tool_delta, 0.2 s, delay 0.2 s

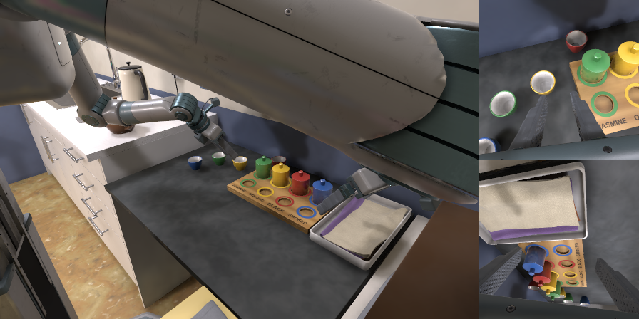R 242 418 575, -25 80 54, -91 0 -42, 128. L -56 444 932, 48 80 36, 61 -1 -79, 40. Base. Camera 1331, -2 45 89, 100 4 0

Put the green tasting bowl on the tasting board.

R500500500 L494413518507498492500 B500500500
